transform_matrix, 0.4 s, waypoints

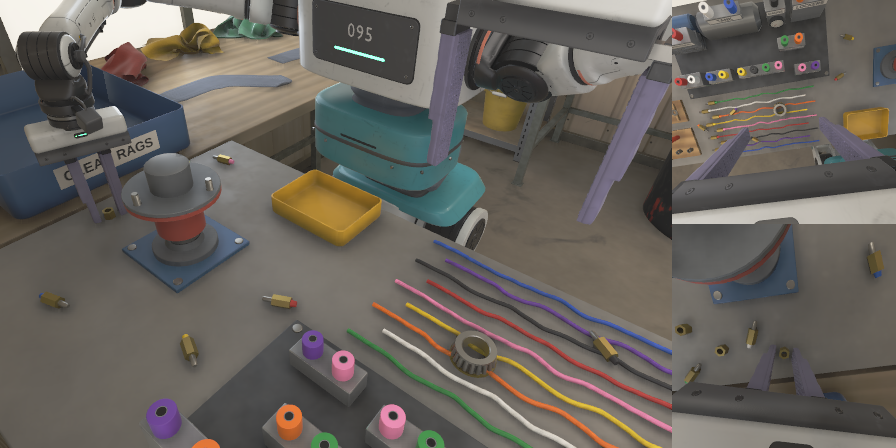R 506 -252 864, 0 0 -100, 97 -26 0, 30. L 380 340 1118, 0 0 -100, 0 -100 0, 128. Base. Camera 740 432 1326, -62 -49 -62, -63 77 2
right matrix: 0.262 0.965 -0.004 0.506 0.965 -0.262 0.000 -0.252 -0.001 -0.004 -1.000 0.864; gripper: 0.030
left matrix: 1.000 0.001 0.000 0.380 0.001 -1.000 0.000 0.340 0.000 0.000 -1.000 1.118; gripper: 0.128
base: 0.000 0.000 0.000

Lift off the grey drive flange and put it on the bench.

right matrix: 0.277 0.961 -0.002 0.503 0.961 -0.277 0.002 -0.239 0.001 -0.002 -1.000 0.948
left matrix: 1.000 0.001 0.000 0.380 0.001 -1.000 0.000 0.340 0.000 0.000 -1.000 1.119
